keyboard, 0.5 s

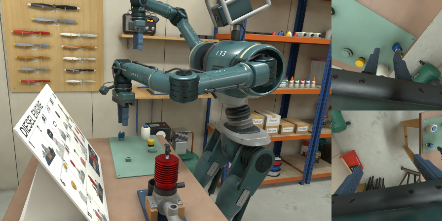R -134 35 1284, 0 100 0, 29 0 -96, 110. L -152 311 970, 1 100 0, -53 1 85, 30. Base. Camera 403, 1 26 97, 100 -5 0

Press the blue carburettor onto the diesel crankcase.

L> a12 f25 w30 e5
